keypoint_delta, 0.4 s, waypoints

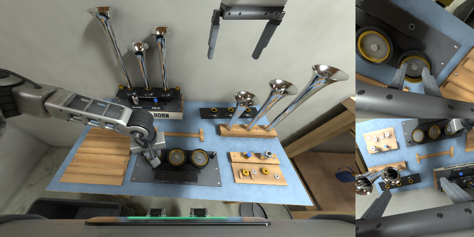R 146 137 327, 0 100 0, -100 0 0, 110. L -99 466 187, 0 100 0, -98 0 -22, 34. Base. Head 0 52. Camera 520, 0 78 62, 100 0 0

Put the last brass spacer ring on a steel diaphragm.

R500499500 L501514499494500501502500503 B500500500
